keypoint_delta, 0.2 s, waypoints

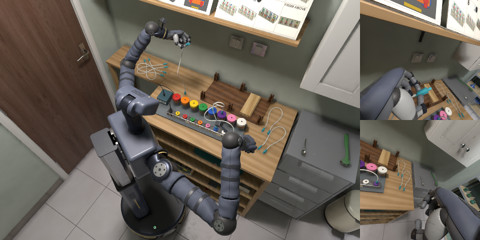R 257 975 522, 0 100 0, 86 0 51, 15, tips 17 26 107, 17 68 108, 6 44 74, -10 40 66, -21 39 59. L 22 850 1117, 63 57 -53, -64 -1 -76, 1, tips 18 -35 105, 19 -57 107, 6 -45 63, -10 -43 56, -22 -42 51. Base. Camera 2204, -2 81 58, 100 3 0

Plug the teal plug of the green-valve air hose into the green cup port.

R500500500497500497504500502t500500501i500500500m500500500r500500500l500500500 L501456500502501503497500496t502484491i503516490m500500500r500500500l500500500 B500500500
